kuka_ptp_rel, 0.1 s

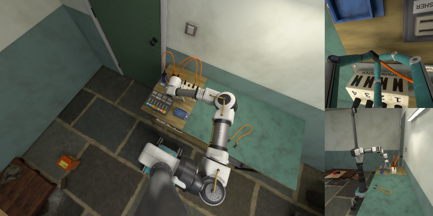R joints 99 -6 -121 90 88 -75 43, 557 101 48, 19 -26 -95, 63 77 -9, 13, tips 0 -21 199, 9 2 197, -8 1 196. Torso joints 390. Base. Camera 43 25 1069, 32 17 -93, 47 -88 0

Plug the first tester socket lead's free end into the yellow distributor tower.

PTP_REL {A1 0.69, A2 0.14, A3 0.26, A4 1.46, A5 -1.78, A6 0.34, A7 5.44}
GRIP(10.4)
